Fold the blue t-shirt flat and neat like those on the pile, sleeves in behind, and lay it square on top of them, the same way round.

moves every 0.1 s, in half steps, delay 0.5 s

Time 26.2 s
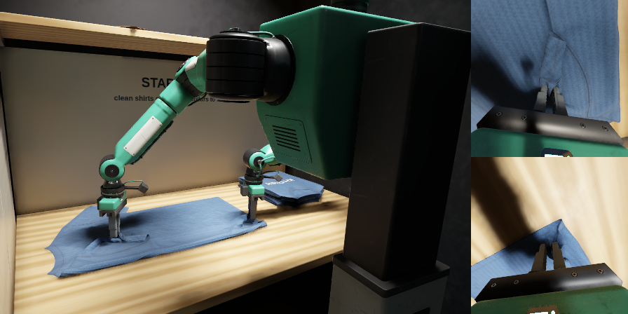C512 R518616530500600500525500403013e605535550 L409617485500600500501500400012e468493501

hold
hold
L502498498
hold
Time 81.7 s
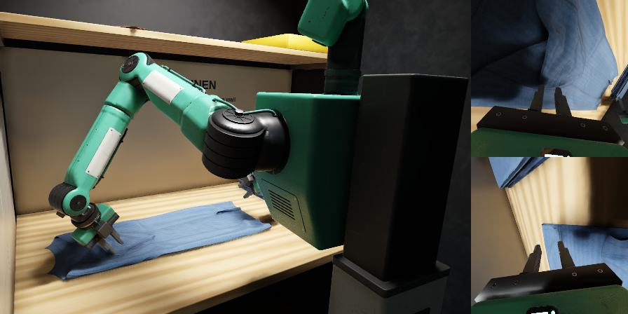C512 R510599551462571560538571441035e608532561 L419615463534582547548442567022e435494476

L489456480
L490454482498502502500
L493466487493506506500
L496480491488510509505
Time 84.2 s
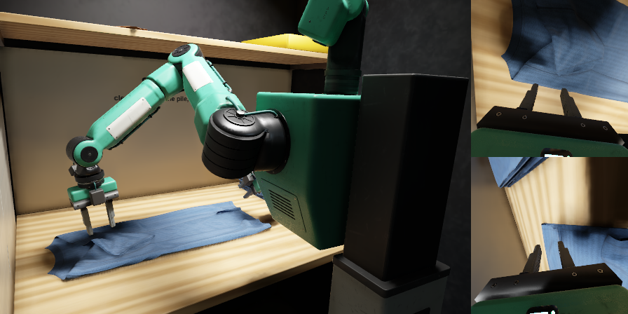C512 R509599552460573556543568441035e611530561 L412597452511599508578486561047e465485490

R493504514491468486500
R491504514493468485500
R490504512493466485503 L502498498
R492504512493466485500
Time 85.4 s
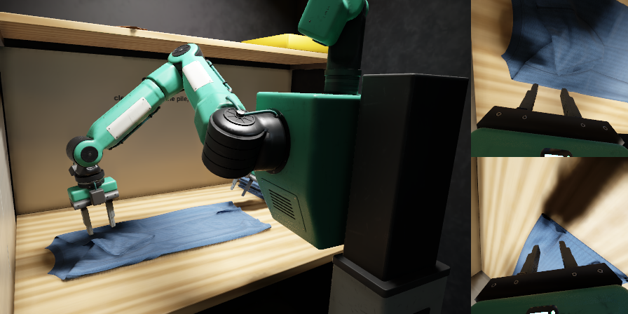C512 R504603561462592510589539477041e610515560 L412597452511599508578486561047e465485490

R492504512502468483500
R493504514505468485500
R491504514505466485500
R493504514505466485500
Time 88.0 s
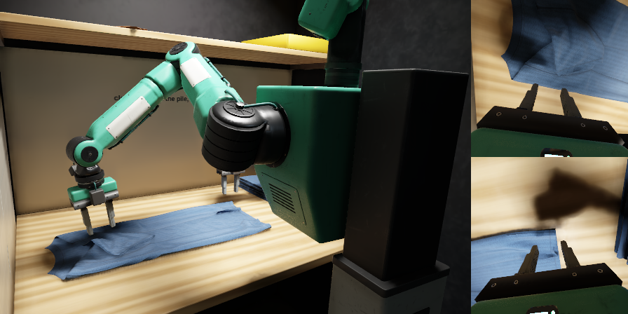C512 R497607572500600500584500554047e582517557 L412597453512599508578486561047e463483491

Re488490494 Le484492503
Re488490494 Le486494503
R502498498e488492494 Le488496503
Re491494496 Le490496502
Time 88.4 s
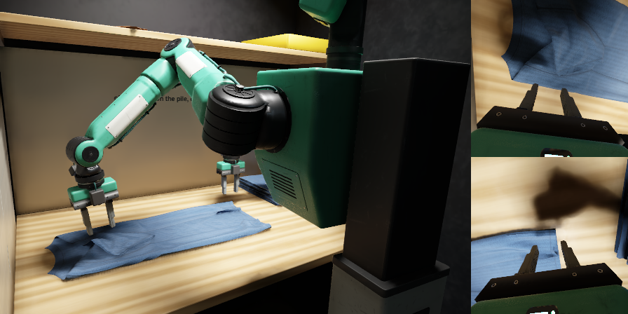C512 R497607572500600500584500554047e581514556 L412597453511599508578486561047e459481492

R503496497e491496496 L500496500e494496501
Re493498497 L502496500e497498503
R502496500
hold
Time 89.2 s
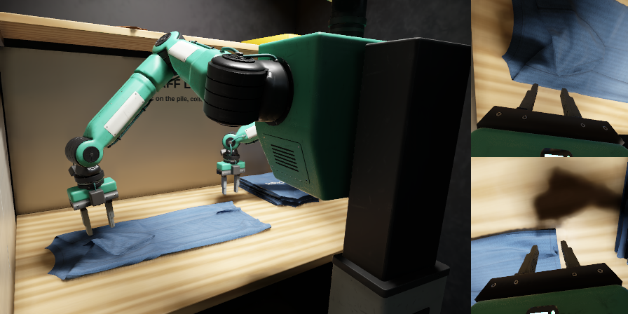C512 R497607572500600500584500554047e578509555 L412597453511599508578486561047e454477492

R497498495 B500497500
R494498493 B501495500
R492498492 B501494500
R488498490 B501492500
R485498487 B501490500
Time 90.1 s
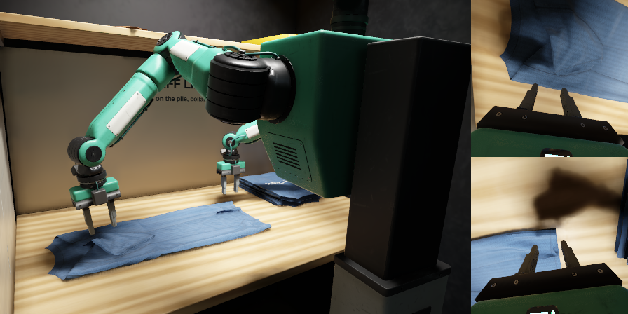C512 R497607572500600500584500554047e578509556 L414597454511599508578486561047e456477494

R476498483 B502484500
R475498481 B502484500
R473498479 B502484500
R473498481 B501484500
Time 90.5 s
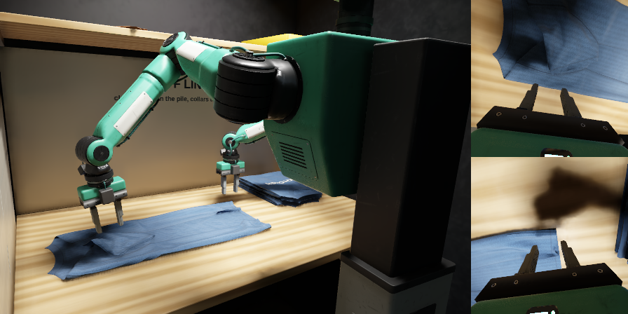C512 R497607571500600500584500554047e579510557 L418597456511599508578486561047e461477497

R475498481 B501484500
R478496482 B502484500
R480498482 B502485500
R480498486 B502487500
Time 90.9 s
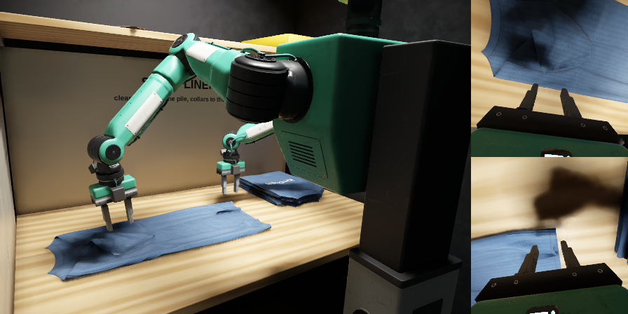C512 R497607572500600500584500554047e579511558 L423597460511599508578486561047e465477499

R482498485 B501488500
R485496487 B501490500
R490498490 B501492500
R492498492 B501493500
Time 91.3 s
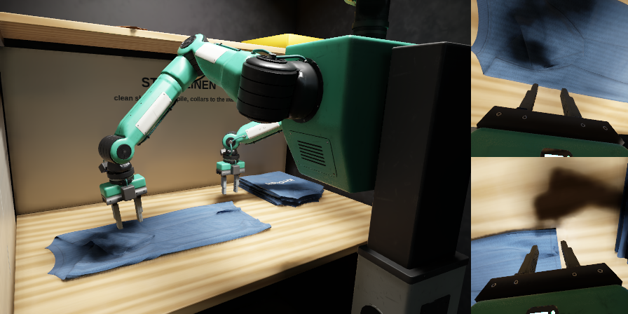C512 R497607572500600500584500554047e580512559 L430597464511599508578486561047e472477504

R492498493 B500495500
B500497500
hold
hold
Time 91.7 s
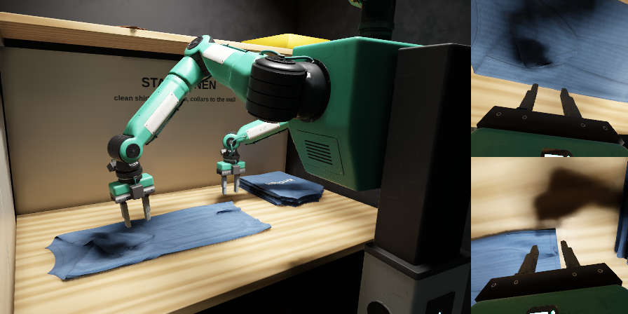C512 R497607572500600500584500554047e581513560 L434597466511599508578486561047e476477506

hold
hold
hold
L503498497
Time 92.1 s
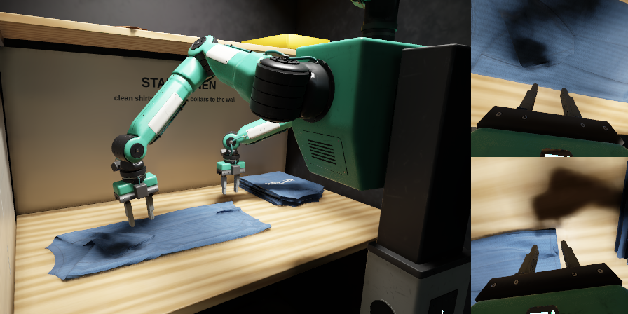C512 R497607572500600500584500554047e581513560 L436597467511599508578486561047e477477507

L504500491496506501500
L503506475487516505500e510510508
L501510457475530508500e515514511
L497512441465544508500e522522516
L490508428457558510500e529530520
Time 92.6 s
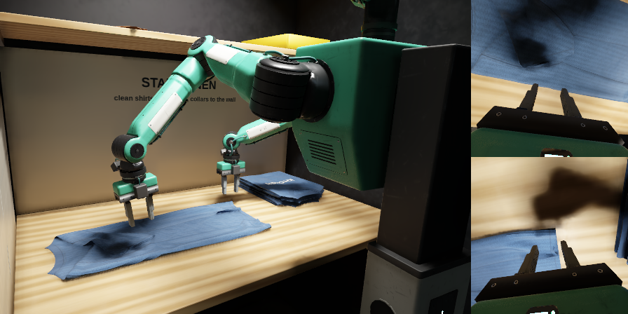C512 R497607572500600500584500554047e581513560 L435597467511599508578486561047e477477507

L480502420449570511500e533534521
L468492421443582511500e540538524
L454482432441590509500e544546523
L444474451438596506500e548548524
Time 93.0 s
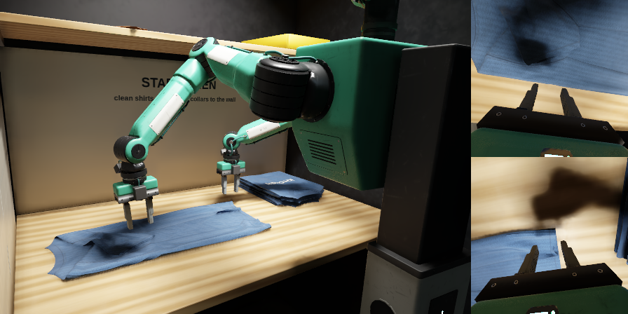C512 R497607572500600500584500554047e581513560 L435598462509600498585494552047e478478508

L437470475437600504500e552552523
L434468500439600503500e556554522
L439472522441596503500e553554519
L449476540447588502500e553550517
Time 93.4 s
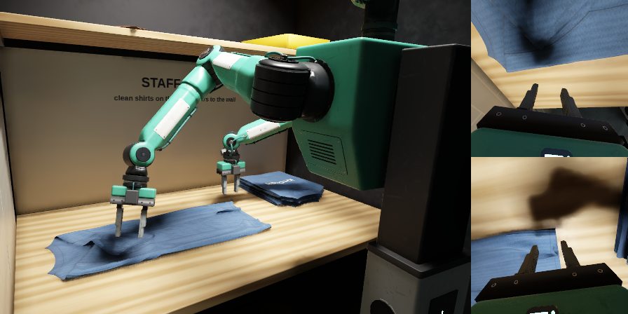C512 R497607572500600500584500554047e581513560 L429599445488590459599511495047e486486513

Re497504497 L463484553455578500500e548544514
L475490553463566500500e539536510
L485496544471552500500
L491496533482536500500
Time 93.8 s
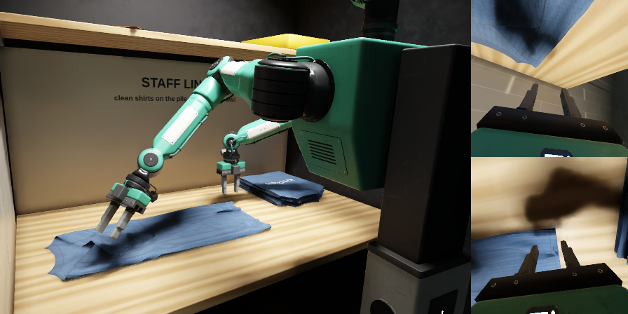C512 R497607572500600500584500554047e581513560 L416593442450568446570495429047e495493517

L498498517492518500500
L499498506498506500500
L502498500
hold
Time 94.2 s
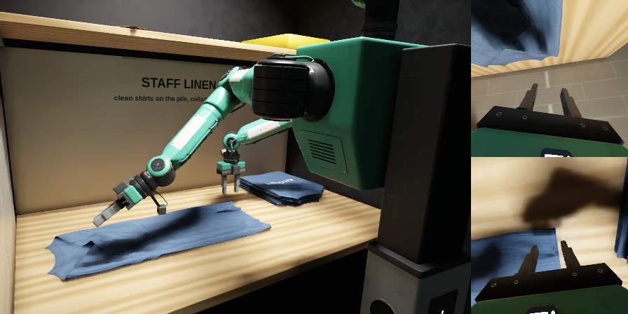C512 R497607572500600500584500554047e581513560 L409591451427554459529471409047e501499518

hold
hold
L497494495496502501500
L488488484488508503500
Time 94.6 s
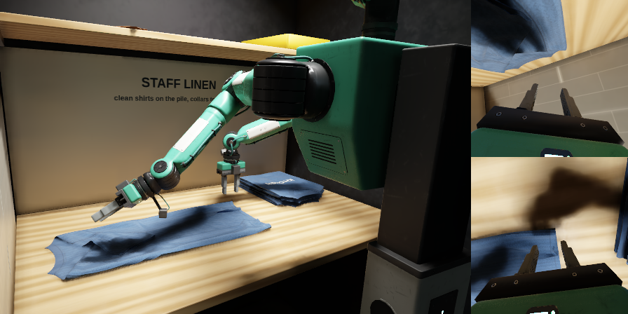C512 R497607572500600500584500554047e581513560 L407591456421551467514463408047e503501519

L481480471478514503500
L473470461466522503500
L464462457455528502500
L459454454445532502500
L459446452437538502500
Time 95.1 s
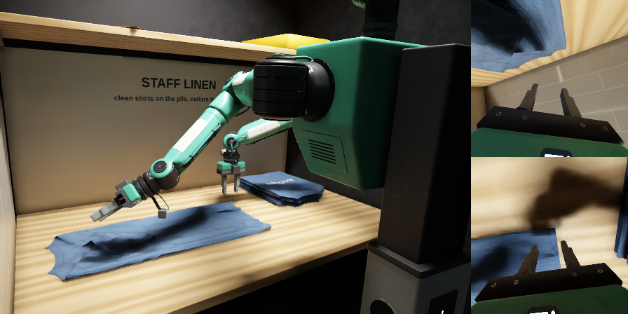C512 R497607572500600500584500554047e581513560 L406590455419550468512460409047e503503519

L460442458428542500500
L462440466421546497500
L468442474415548494500
L474446483410550491500e513606464
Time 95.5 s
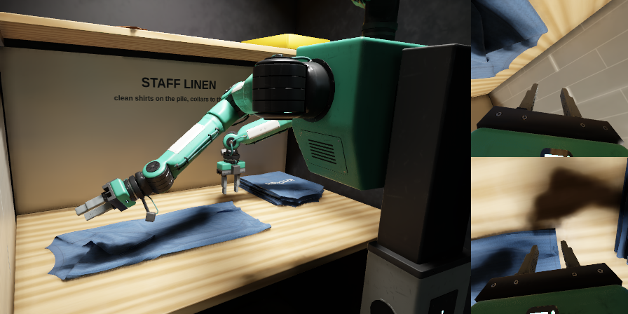C512 R497607572500600500584500554047e581513560 L398583447413539470496434425047e503513518

L480454500405552488500e517610457
L483466524400558483500e518606453
L486486556399566477500e517596449
L493512579399570471500e515584447
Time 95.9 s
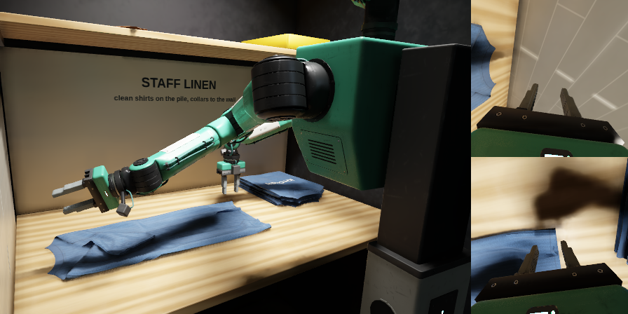C512 R497607572500600500584500554047e581513560 L390571439406528482476406477047e503531514

L505532587404570466500e513572450
L519542576408566463500e511566450
L533546558414560462500e511558450
L542544540418552465500e512552452
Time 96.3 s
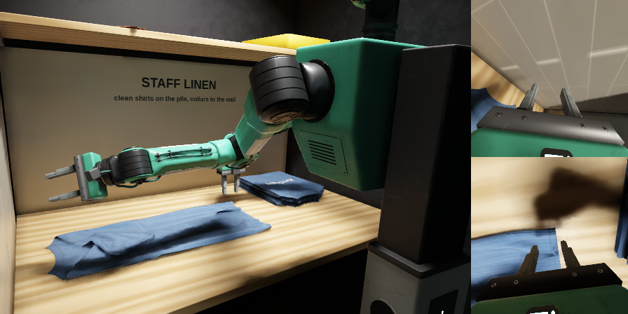C512 R497607572500600500584500554047e581513560 L386565442405532499471416546047e505548507

L546538524427544467500e513546456
L548532512436538469500e512540461
L544524505445530473500e509532465
L539518501454522479500e508524472
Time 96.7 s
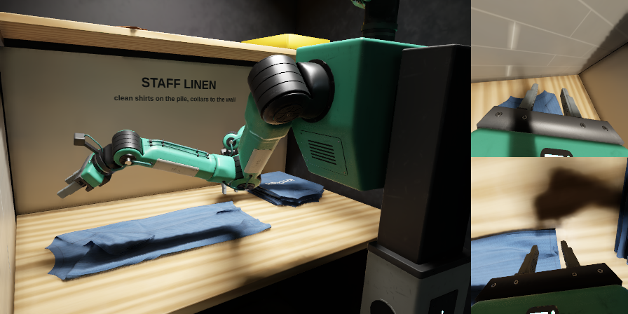C512 R497607572500600500584500554047e581513560 L387572459421560511494474596047e508564496

L531512499466516485500e508518480
L522506497479510488500e503510487
L512500497490506494500
hold
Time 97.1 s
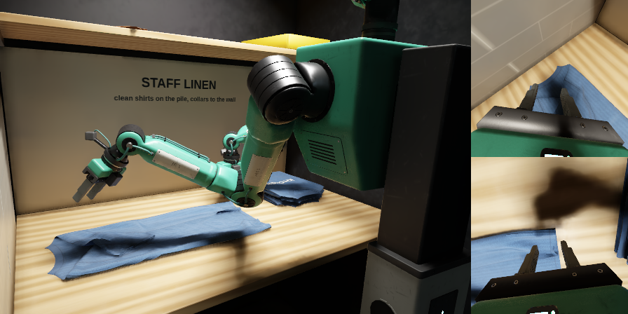C512 R497607572500600500584500554047e581513560 L397580463440580497525522594047e511575486

L503498497500500500500
hold
hold
hold
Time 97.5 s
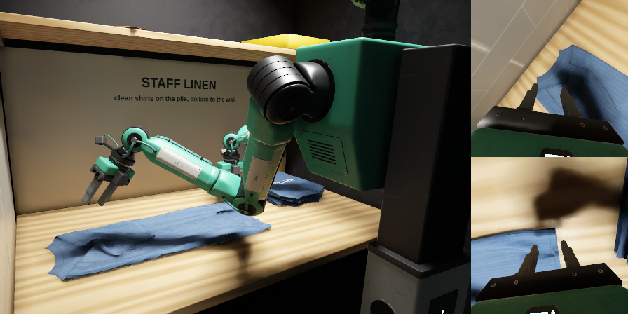C512 R497607572500600500584500554047e581513560 L402583464448584485538539584047e513579481

L498492498500500502500
L491482496501498506500e487508489
L482472492500498510500e480518474
L477460491502498516500e471524461
L472448492504500520500e464526451
L470440494503502522500e455530438
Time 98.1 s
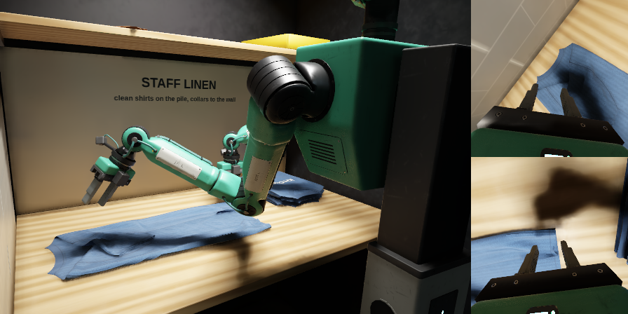C512 R497607572500600500584500554047e581513560 L402583463448584485538539584047e513579481

L469432501503504524500e449532425
L475430510502508526500e444532414
L484430518502512526500e441528402
L494436530501516524500e439522391
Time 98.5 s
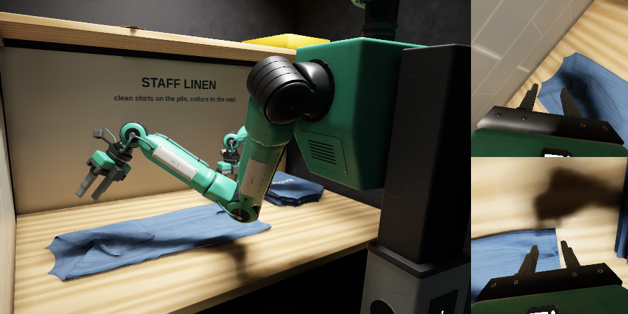C512 R497607572500600500584500554047e581513560 L398577462441579484533542585047e509582476

L505446542498520521500e437514381
L520462551496526517500e435504375
L535484558492530512500e435496373
L550506559489530507500e437484373
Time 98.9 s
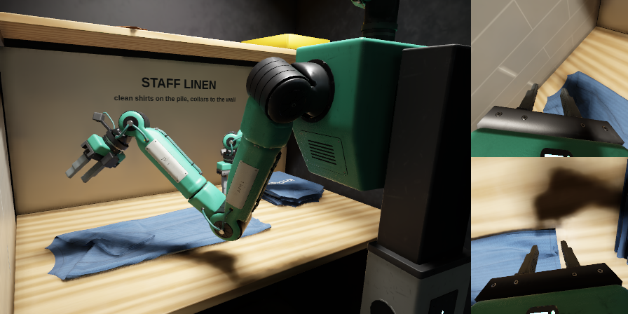C512 R497607572500600500584500554047e581513560 L391561464426566489529546584047e496590455

L561530554486530501500e438472377
L571550544483532496500e440462380
L578570528477530489500e445454389
L582582510474526485500e447448401
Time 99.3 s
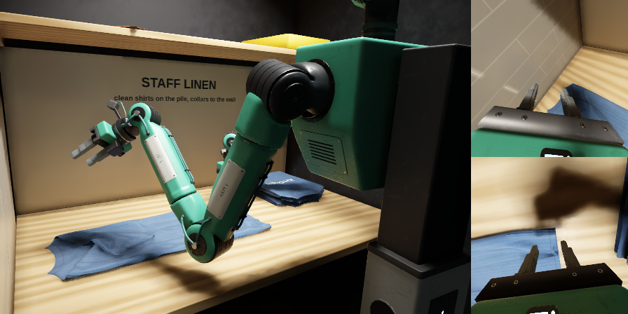C512 R497607572500600500584500554047e581513560 L394553474417556501536553577047e483592429

L583588494474522483500e451444410
L582588480474520483500e456444422
L575582467474516483500e461444435
L567574459476512485500e466448448
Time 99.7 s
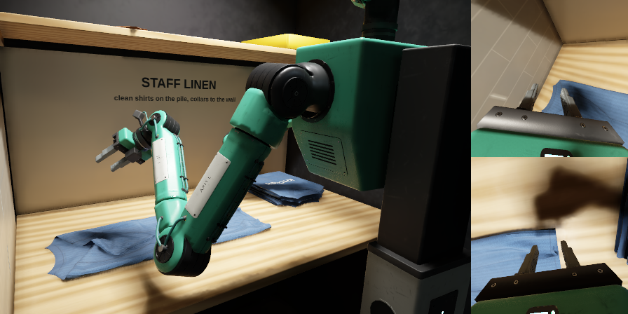C512 R497607572500600500584500554047e581513560 L408563484419558511552561560047e471585404

L556562457479508486500e472454459
L546550459481506488500e477462470
L535536465486504491500e483472479
L523522476490504494500e489482488
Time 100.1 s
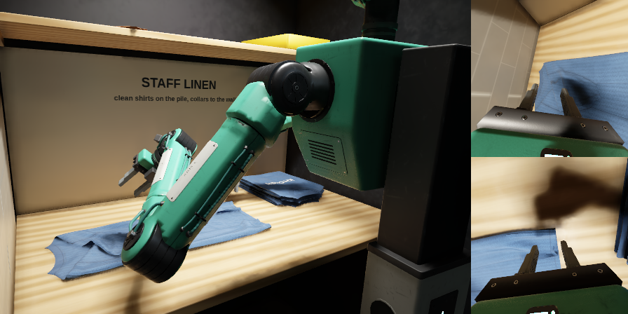C512 R497607572500600500584500554047e581513560 L424582480428569510566564539047e462573387

L511508487495502497500e493492497
L505500495498500498500e498500502
Le499502504
hold
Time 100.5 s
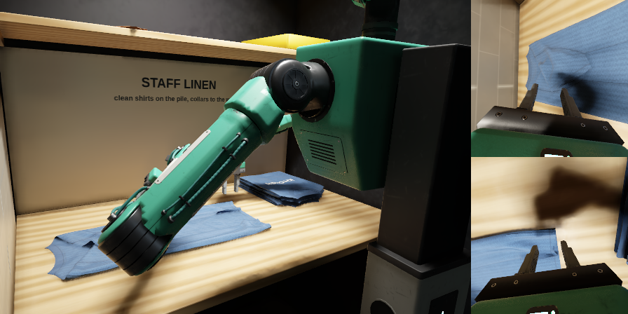C512 R497607572500600500584500554047e581513560 L433592473434575504573563528047e458566380

hold
L504498501
L507500505502500498500
L513504511503500495500e498504511
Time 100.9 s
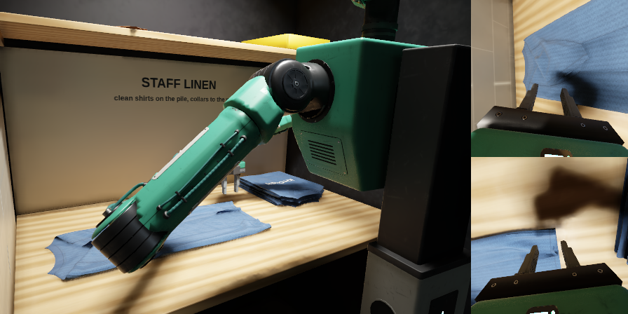C512 R497607572500600500584500554047e581513560 L435594471435576502574562525047e456563378

L521506520507502494500e496504517
L529510530508502492500e495508524
L538512541511502487500e495514532
L546514549513502485500e494514538
L555516555515502482500e491514543
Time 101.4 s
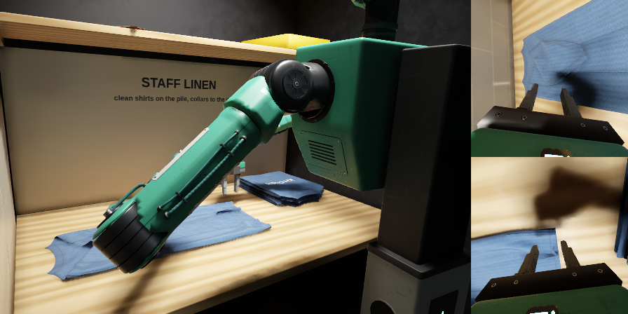C512 R497607572500600500584500554047e581513560 L436595471436577502575561525047e456564379

L563516562516502480500e490514549
L572514568515504476500e490514556
L582512572515504474500e487512562
L590508574516504472500e486508567
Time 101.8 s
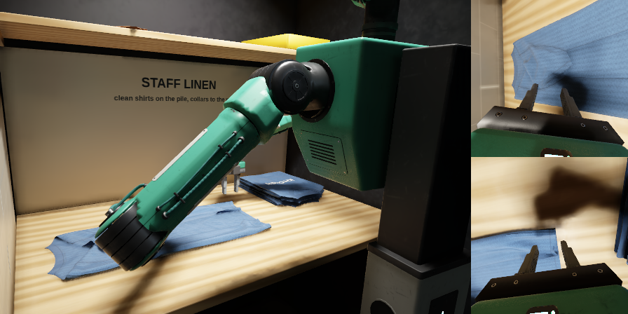C512 R497607572500600500584500554047e581513560 L443598480443582510580552529047e455566385

L597506575516504472500e485504571
L600500572514506470500e482498578
L605496569510506471500e481496582
L608494562508504472500e482490586
